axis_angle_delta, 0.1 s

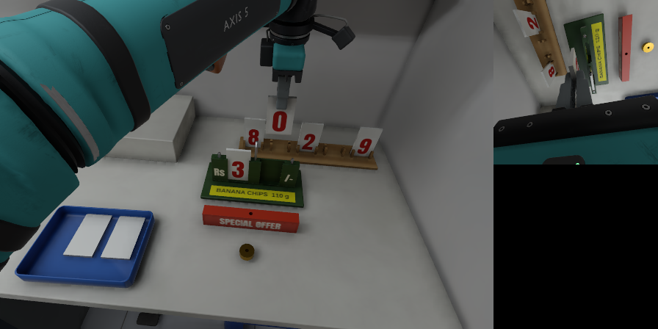R 570 -167 230, 9 -2 -100, -98 -17 -8, 5. Camera 102 -206 497, 71 15 -69, 25 -97 4

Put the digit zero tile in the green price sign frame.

position: -1.8 0.1 0.7; rotation: 0.24 0.97 0.04 5.0; gripper: 0.0
